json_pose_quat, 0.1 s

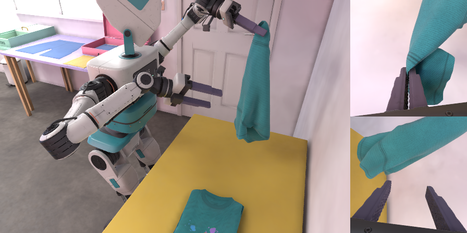R 491 -121 376, 75 56 -35, 54 -21 82, 70. L 602 72 572, 92 -17 -35, -6 83 -56, 4. Base. Camera 707 -893 811, -36 76 -54, 91 42 -1
{"right": {"position": [0.491, -0.121, 0.376], "rotation": [0.119, 0.542, 0.617, 0.558], "gripper": 0.070}, "left": {"position": [0.602, 0.072, 0.572], "rotation": [0.523, -0.188, 0.799, -0.228], "gripper": 0.004}, "base": [0.000, 0.000, 0.000]}

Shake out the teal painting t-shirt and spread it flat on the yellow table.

{"right": {"position": [0.489, -0.120, 0.366], "rotation": [0.075, 0.577, 0.580, 0.570]}, "left": {"position": [0.602, 0.072, 0.576], "rotation": [0.534, -0.160, 0.805, -0.204], "gripper": 0.006}}
